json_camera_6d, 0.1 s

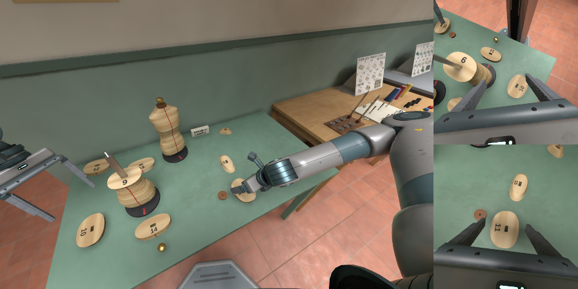R 123 176 669, -25 36 90, 83 -40 39, 114. L -460 176 473, 40 78 49, -47 63 -62, 112. Base. Camera 668, 0 -70 -71
{"right": {"position": [0.123, 0.176, 0.669], "rotation": [-0.502, -0.842, 0.198, 0.827, -0.400, 0.395], "gripper": 0.114}, "left": {"position": [-0.460, 0.176, 0.473], "rotation": [0.786, -0.023, -0.618, -0.468, 0.631, -0.619], "gripper": 0.112}, "base": [0.000, 0.000, 0.000]}

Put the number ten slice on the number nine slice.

{"right": {"position": [0.123, 0.176, 0.669], "rotation": [-0.502, -0.842, 0.198, 0.827, -0.400, 0.395], "gripper": 0.114}, "left": {"position": [-0.478, 0.226, 0.495], "rotation": [0.599, 0.153, -0.786, -0.742, 0.476, -0.473], "gripper": 0.112}, "base": [0.000, 0.000, 0.000]}
